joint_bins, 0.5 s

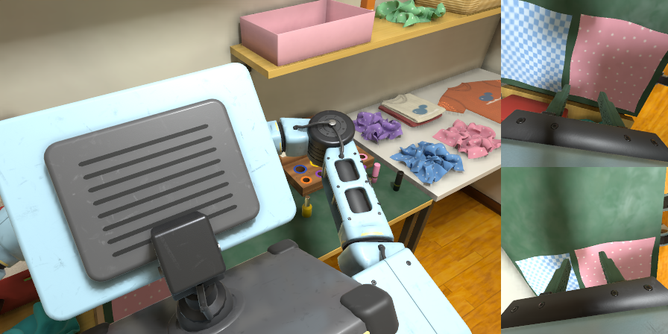R joints 142 25 -100 98 -81 83 -18, 535 -84 146, 15 0 -99, -99 2 -15, 53. L joints 131 28 -85 99 90 -95 -20, 537 100 147, 15 0 -99, -99 2 -15, 52. Torso joints 320. Base. Camera -76 17 762, 72 -31 -63, -44 -89 -7

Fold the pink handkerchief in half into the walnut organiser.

128 128 128 128 128 128 128 122 128 128 128 128 128 128 128 121 128 124 162 128
